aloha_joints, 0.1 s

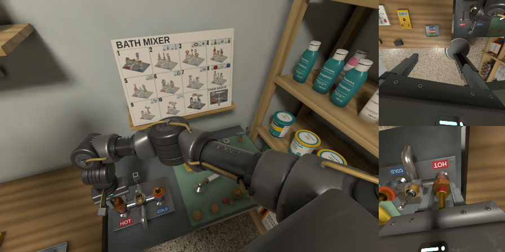R joints 71 -14 -95 53 -79 -14 160, 501 69 99, 0 0 -100, 7 100 0, 38. L joints 152 37 -123 123 -71 44 147, 400 271 531, 0 0 -100, -39 -92 0, 110. Torso joints 931. Base. Head -27 43. Camera 124 -38 768, 65 -33 -69, -46 -89 0
[2.654, 0.639, -2.141, 2.152, -1.241, 0.773, 2.563, 1.00, 1.242, -0.244, -1.651, 0.920, -1.379, -0.251, 2.794, 0.35, 0.931, 0.000, 0.000, 0.000, -0.476, 0.757]

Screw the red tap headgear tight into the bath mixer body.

[2.654, 0.639, -2.141, 2.152, -1.242, 0.773, 2.563, 1.00, 1.241, -0.245, -1.649, 0.917, -1.380, -0.253, 2.804, 0.48, 0.931, 0.000, 0.000, 0.000, -0.474, 0.758]
